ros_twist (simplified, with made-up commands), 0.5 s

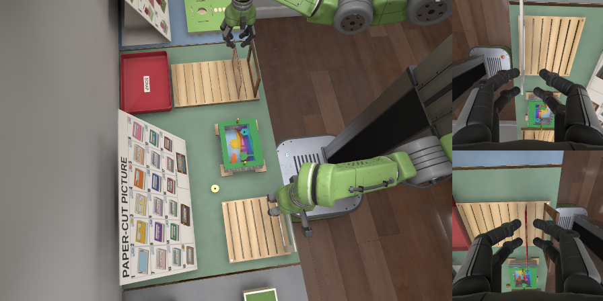R 457 -324 163, 0 0 -100, -100 -1 0, 19, tips 19 -18 146, 18 17 147, -18 17 146, -18 -17 147. L 408 240 167, 0 -1 -100, 100 0 0, 31, tips 18 26 147, 18 -21 147, -18 -21 147, -18 19 147. Base. Camera 621 342 941, -9 -34 -94, -99 13 5

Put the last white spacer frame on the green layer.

right_twist: {linear: {x: 0.000, y: 0.001, z: 0.000}, angular: {x: 0.00, y: 0.00, z: 0.00}}
right_gripper: {position: 0.019}
right_thumb: {thumb_x: 0.000, thumb_y: 0.000, thumb_z: 0.000}
right_index: {index_x: 0.000, index_y: 0.000, index_z: 0.000}
right_middle: {middle_x: 0.000, middle_y: 0.000, middle_z: 0.000}
right_ring: {ring_x: 0.000, ring_y: 0.000, ring_z: 0.000}
left_twist: {linear: {x: -0.018, y: 0.064, z: -0.005}, angular: {x: 0.00, y: 0.00, z: 0.00}}
left_gripper: {position: 0.020}
left_thumb: {thumb_x: 0.000, thumb_y: -0.007, thumb_z: -0.001}
left_index: {index_x: 0.000, index_y: 0.001, index_z: 0.000}
left_middle: {middle_x: 0.000, middle_y: 0.001, middle_z: 0.000}
left_ring: {ring_x: 0.000, ring_y: -0.001, ring_z: 0.000}
cmd_vel: {linear: {x: 0.000, y: 0.000}, angular: {z: 0.000}}
